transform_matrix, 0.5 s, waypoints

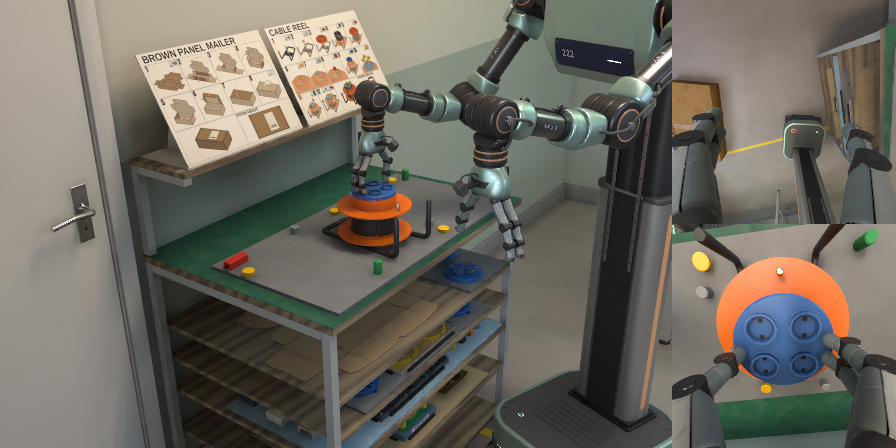R 511 -355 171, 1 0 -100, 96 28 1, 85, tips 0 -52 145, 12 50 147, -12 50 147. L 656 237 269, 0 0 -100, 0 -100 0, 126, tips 0 75 145, 12 -74 147, -12 -74 147. Base. Camera 1536 1170 853, -47 -79 -40, -85 52 -4
right matrix: -0.276 0.961 0.010 0.511 0.961 0.276 0.001 -0.355 -0.001 0.010 -1.000 0.171; gripper: 0.085; thumb: 0.000 -0.052 0.145; index: 0.012 0.050 0.147; middle: -0.012 0.050 0.147
left matrix: 1.000 0.001 -0.002 0.656 0.001 -1.000 0.002 0.237 -0.002 -0.002 -1.000 0.269; gripper: 0.126; thumb: 0.000 0.075 0.145; index: 0.012 -0.074 0.147; middle: -0.012 -0.074 0.147
base: 0.000 0.000 0.000

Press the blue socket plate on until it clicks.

right matrix: -0.276 0.961 0.006 0.510 0.961 0.276 0.002 -0.353 0.000 0.006 -1.000 0.150; thumb: 0.000 -0.052 0.146; index: 0.012 0.051 0.147
left matrix: 1.000 0.001 -0.002 0.656 0.001 -1.000 0.001 0.238 -0.002 -0.001 -1.000 0.269
